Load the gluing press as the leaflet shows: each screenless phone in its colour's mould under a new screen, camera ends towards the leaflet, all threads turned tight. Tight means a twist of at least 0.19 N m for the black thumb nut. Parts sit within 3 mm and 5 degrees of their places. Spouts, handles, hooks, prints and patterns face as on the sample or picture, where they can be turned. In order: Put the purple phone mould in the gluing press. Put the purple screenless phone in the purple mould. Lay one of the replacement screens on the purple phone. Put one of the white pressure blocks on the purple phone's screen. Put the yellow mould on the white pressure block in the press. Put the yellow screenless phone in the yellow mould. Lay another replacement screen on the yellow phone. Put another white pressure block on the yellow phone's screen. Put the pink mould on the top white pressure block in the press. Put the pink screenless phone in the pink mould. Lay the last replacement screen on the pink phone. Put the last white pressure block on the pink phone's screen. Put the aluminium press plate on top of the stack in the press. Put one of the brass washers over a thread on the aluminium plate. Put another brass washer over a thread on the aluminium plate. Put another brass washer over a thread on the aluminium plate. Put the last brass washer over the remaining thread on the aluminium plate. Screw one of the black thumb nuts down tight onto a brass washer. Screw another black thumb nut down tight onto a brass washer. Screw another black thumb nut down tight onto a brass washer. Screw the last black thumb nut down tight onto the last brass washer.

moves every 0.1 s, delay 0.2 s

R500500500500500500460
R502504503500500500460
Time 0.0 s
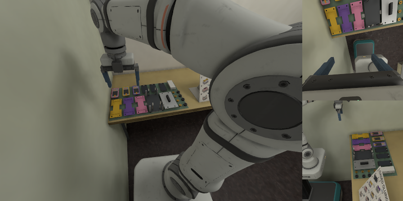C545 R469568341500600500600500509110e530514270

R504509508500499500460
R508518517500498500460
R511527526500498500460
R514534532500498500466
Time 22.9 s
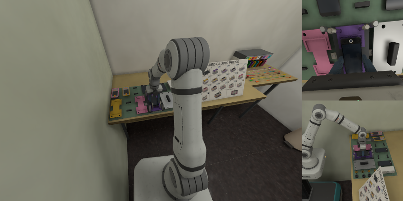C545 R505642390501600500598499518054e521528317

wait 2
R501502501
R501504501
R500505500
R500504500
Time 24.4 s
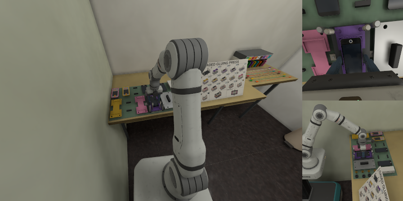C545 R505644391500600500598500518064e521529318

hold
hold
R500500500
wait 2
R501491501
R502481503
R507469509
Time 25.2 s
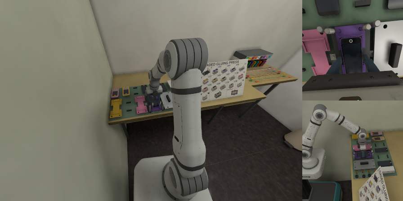C545 R505643391500600500598500518063e521528318

R513463516500500500494
R521465526
R526471535
R530481540
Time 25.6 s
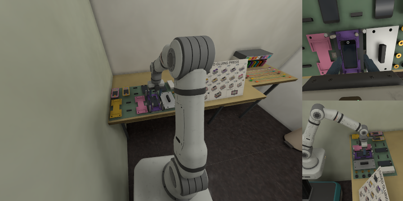C545 R510630397500600500598500518063e523527316

R533488543
R534494544
R534497544
R533501544
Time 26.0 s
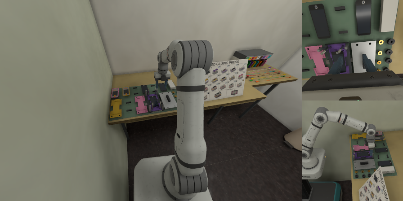C545 R523624414500600500598500518057e528533326

R534503544
R533508544
R532513542
R529521537
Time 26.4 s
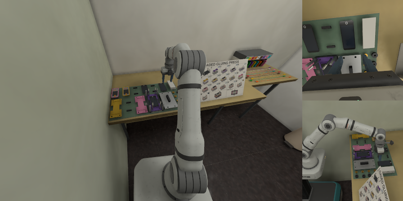C545 R539626434500600499598500518057e534546341

R524527531
R515528520
R507523509
R502512502
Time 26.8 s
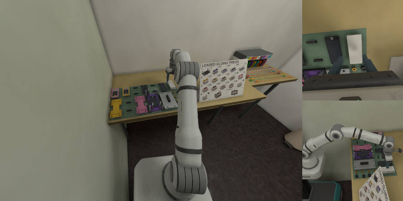C545 R547635444500600499598500518057e538561352

hold
hold
R499499500500499500500
hold
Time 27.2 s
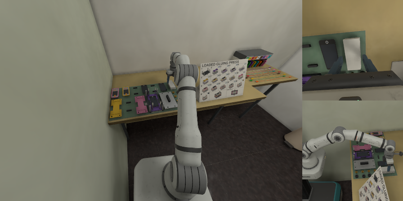C545 R547638445500600500598500518057e539563353

R500500500
hold
R500503499
R500509499
R499513499
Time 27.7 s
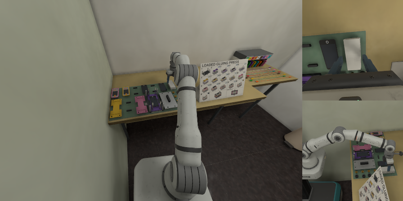C545 R547638445500600500598500519057e539563353

R500512500
R500507500
hold
hold
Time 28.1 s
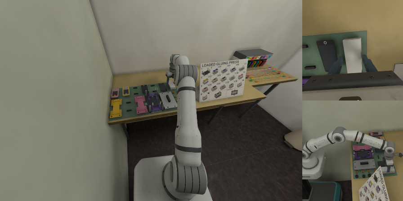C545 R547643445500600500598500519057e539564354

hold
R500500500
R500500500500500500483
hold
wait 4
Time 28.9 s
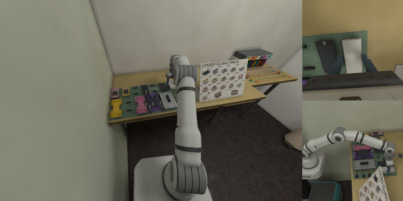C545 R547643444500600500598500519057e539564354

hold
hold
R500498500
R500491499
R499482498
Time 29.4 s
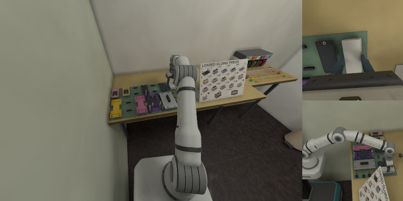C545 R547643444500600500598500519047e539564354

R495469493
R490461487
R482460477
R476466468
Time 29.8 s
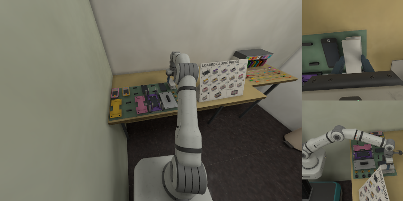C545 R545633442500600500598500519047e538558350

R471475462
R469482459
R468490457
R467495456
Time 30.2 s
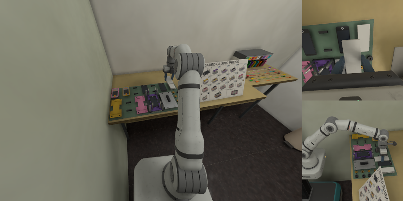C545 R533621426500600500598500519047e532542337

R467498456
R467499457
R467501457
R468504457
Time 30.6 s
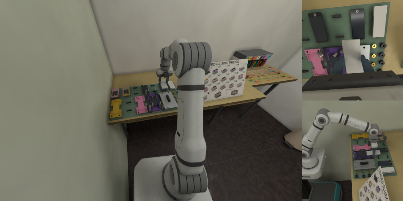C545 R521621411500600500598500519047e527531323

R469513459
R473523464
R481535475
R489540486
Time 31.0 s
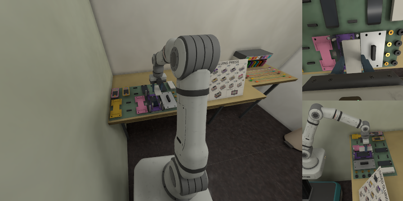C545 R508626395501600500598499519047e523525313

R496536494
R499526498
R500513500
hold
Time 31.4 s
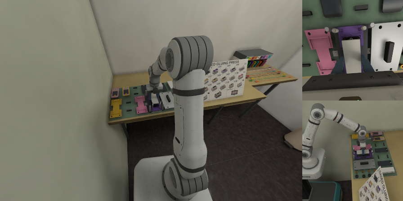C545 R505640390500600500598500519047e521527316

hold
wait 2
R500503500
R500506500
R500508500
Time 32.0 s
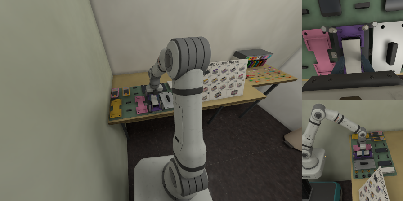C545 R505641391500600500598500519047e521528317

R500506501
R500503500
hold
hold
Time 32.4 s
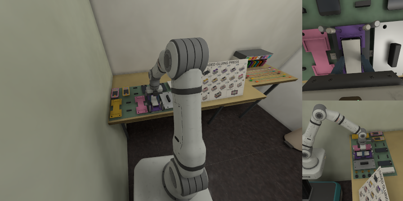C545 R505644391500600500598500519047e521528318

hold
R500500500500500500510
R500500500500500500508
hold
hold
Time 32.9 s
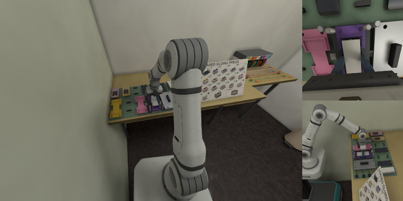C545 R505644391500600500598500519055e521528318

hold
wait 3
R498492499
R493484499
R482484497
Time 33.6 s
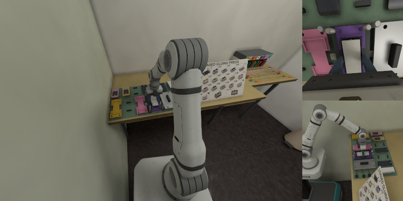C545 R505643391500600500598500519055e521528318

R471490494
R463496492
R459498491
R453499490
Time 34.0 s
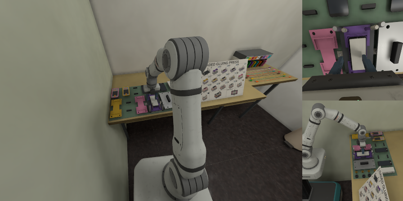C545 R497639389500600500598500519055e517527315

R448500490
R446500489
R446500489
R448500489
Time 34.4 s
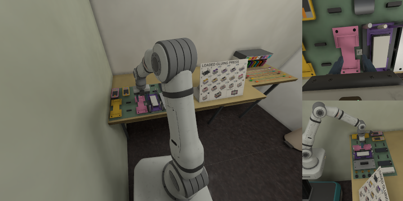C545 R477638386501600500598499519055e509529315

R449501489
R449501490500501501500
R449502490
R451503490
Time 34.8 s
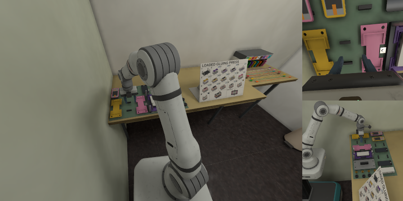C545 R453639381500600500598500519055e499532315

R454505490
R464507493
R476509495
R489506498
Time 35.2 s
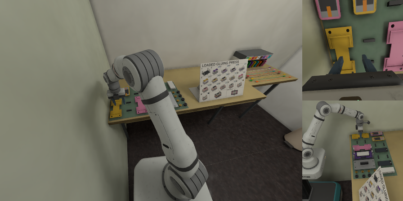C545 R437640378500600500598500518055e489537316

hold
hold
hold
hold
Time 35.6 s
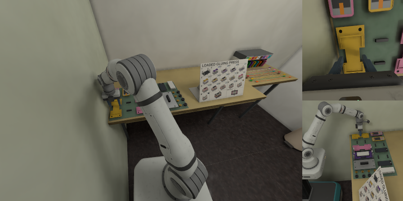C545 R432642377500600500598500518055e487539316

R500507500
R500513499
R500514499
R500509500
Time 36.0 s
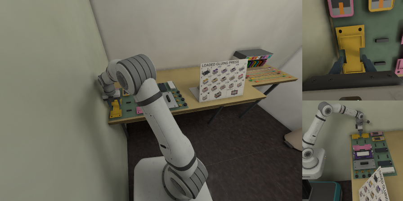C545 R432645377500600500598500518055e487540317

R501505500
hold
R500500500
hold
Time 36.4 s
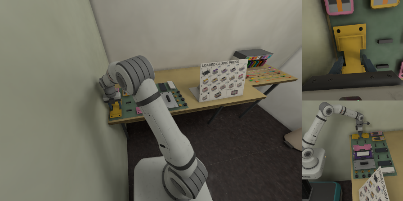C545 R432647377500600500598500518055e486540318

hold
R500500500500500500483
hold
hold
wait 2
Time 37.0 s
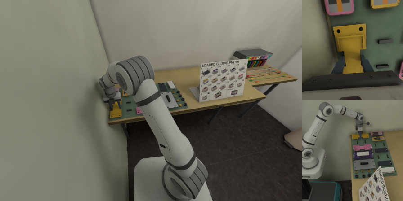C545 R432647377500600500598500518045e486540318

R500500500500500500492
R500495500
R501487500
R505475501
R512464502
R522459504
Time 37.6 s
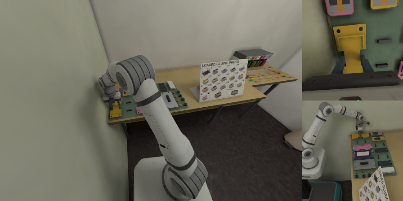C545 R433644377500600500598500518045e488539316

R533461506
R541469508
R548477510
R551485511
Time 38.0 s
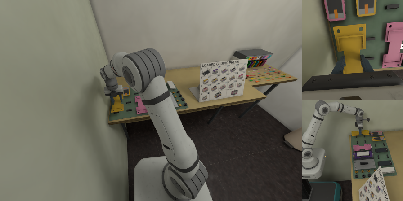C545 R445628379499600500598500518045e497531312

R553491511
R553495510
R553498511
R551499511
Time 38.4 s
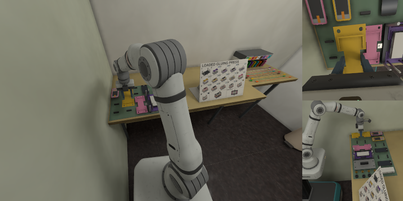C545 R463624383499600500598501518045e508526309

R548500510
R544499508
R541500508
R539501508
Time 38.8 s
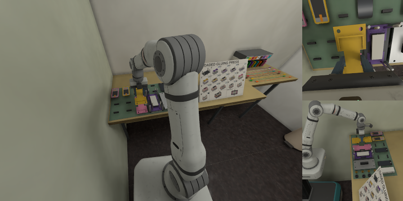C545 R484623387499600500598501518045e516524308

R538502508
R533503507
R526505505
R517505503
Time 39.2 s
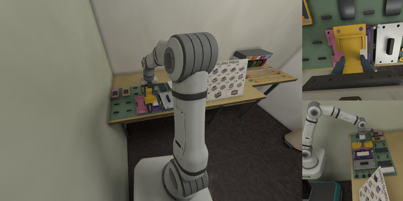C545 R499624390500600500598500518045e521524309

hold
hold
hold
hold
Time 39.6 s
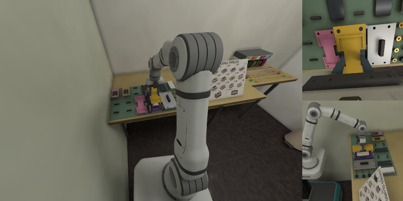C545 R505626391500600500598500518045e523524310

R500503500
R500507500
R500511500
R500513500
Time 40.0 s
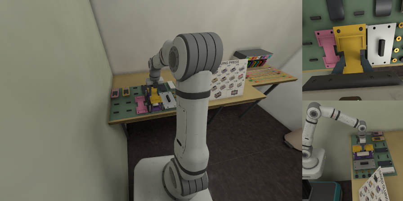C545 R505627391500600500598500518045e522524310

R500519500
R500525500
R500526500
R500522500
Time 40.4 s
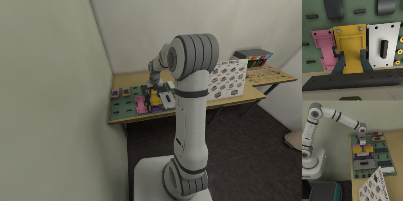C545 R505633391500600500598500518045e522526314

R500515500
R500510499
hold
R500501500
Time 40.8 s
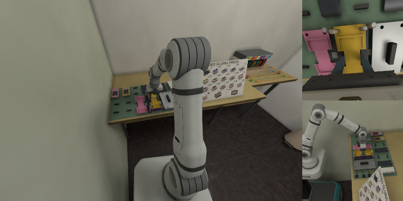C545 R505641391500600500598500518045e521528317

hold
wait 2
R500500500500500500510
R500500500500500500508
hold
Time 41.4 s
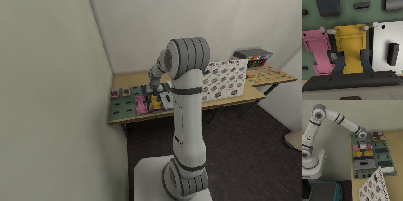C545 R505642391500600500598500518045e521528317

hold
hold
hold
hold
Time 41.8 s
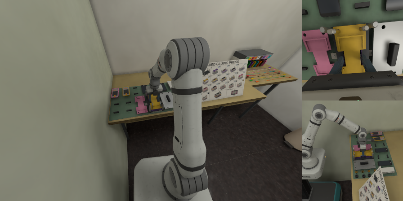C545 R505642391500600500598500518053e521528317

hold
R499490500500500500517
R496480502
R487469506
R477465512
R465468519
R457476523
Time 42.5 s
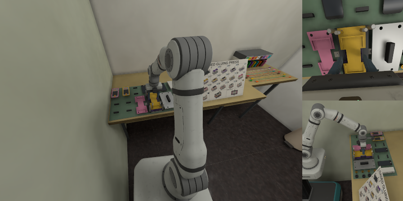C545 R502633393500600500598500518067e520527315

R452486526
R450491527
R450495527
R449499527
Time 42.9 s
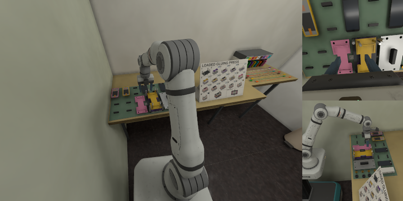C545 R485624402500600500598500518070e512532322

R450503527
R450507526
R451512526501499500500
R453519525
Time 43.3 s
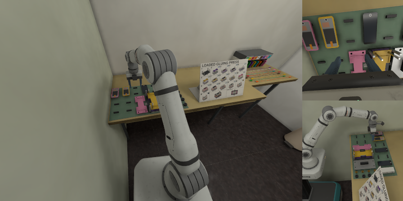C545 R464624413500600499598500518070e500545333

R460528521
R470535517
R482533510
R492526505
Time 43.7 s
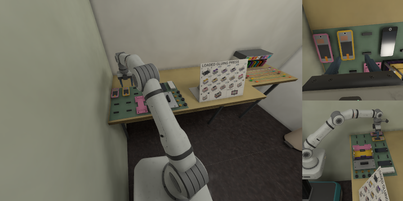C545 R447633423501600500598499519070e490563343

R498513501
hold
R500500500
hold
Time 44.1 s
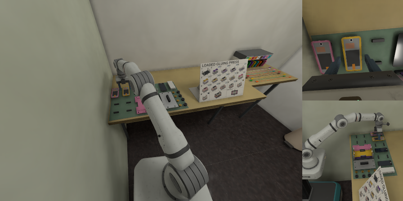C545 R443642425501600500598499519070e488567344

hold
R501506500
R501512500
R501514500
R500510500
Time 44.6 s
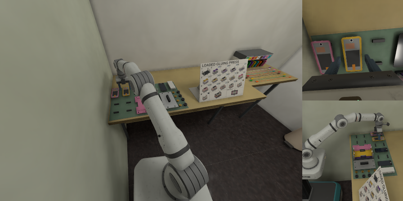C545 R444644425500600500598500519070e488567345

R500505499
hold
hold
hold
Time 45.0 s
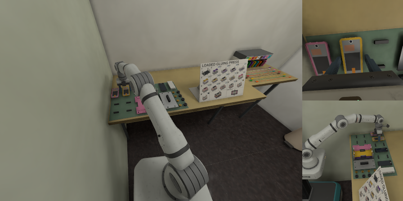C545 R444647425500600500598500519070e488568345

hold
R500500500500500500483
hold
hold
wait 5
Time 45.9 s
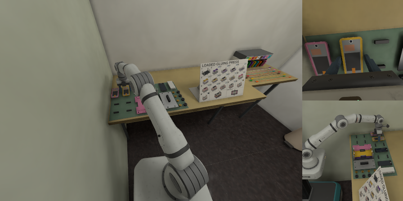C545 R444647425500600500598500519060e488568345

R500498500
R501491500
R502482499500500500494
R507469496
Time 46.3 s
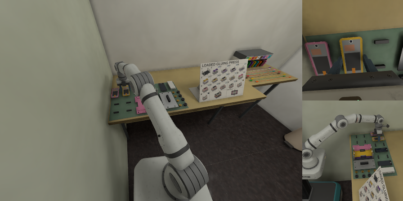C545 R444646425500600500598499519058e488568345

R514461492
R525459486
R533465482
R540474478
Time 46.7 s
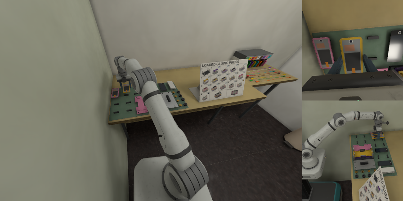C545 R451631421500600501598500519058e492558340

R544482476
R547488475
R547493475
R547497474
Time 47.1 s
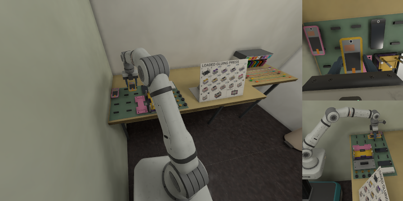C545 R466625413500600501598500519058e503541330

R547499474
R548499474
R547499475
R545500476
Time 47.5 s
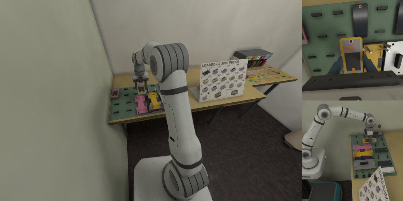C545 R485624402500600501598500519058e513530320

R542501477
R534505482
R524511487
R513521493
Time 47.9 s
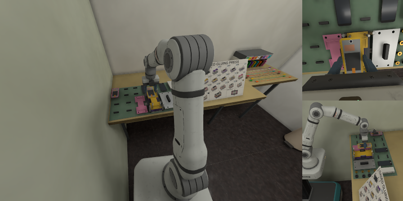C545 R502625393500600500598500519058e521525311

R505529497
R501529500
R500523500
R500512500
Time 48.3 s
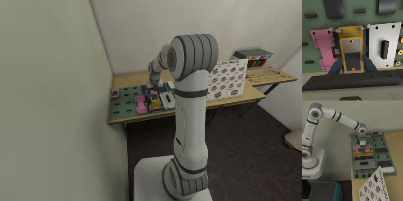C545 R505635391500600500598500519058e522526314

hold
hold
hold
hold
R500504500
